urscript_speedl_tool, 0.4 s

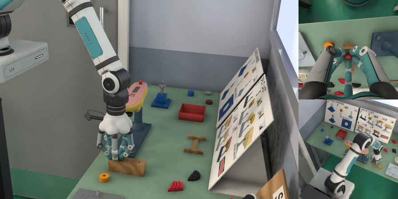R -88 611 1029, 0 100 -1, 95 0 31, 23, tips 0 -20 147, 19 -6 147, 12 16 147, -11 16 146, -19 -6 147. Base. Camera 1521, 1 37 93, 100 -3 0

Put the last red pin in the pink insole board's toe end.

speedl(in_tool([0.001, 0.000, 0.003, 0.00, 0.00, 0.00]), a=5)
rq_move(231)
set_thumb([0.000, 0.012, 0.000])
set_index([-0.014, 0.004, 0.001])
set_middle([-0.008, -0.010, 0.000])
set_ring([0.005, -0.010, 0.000])
set_little([0.012, 0.002, 0.000])
set_base([0.000, 0.000, 0.000])
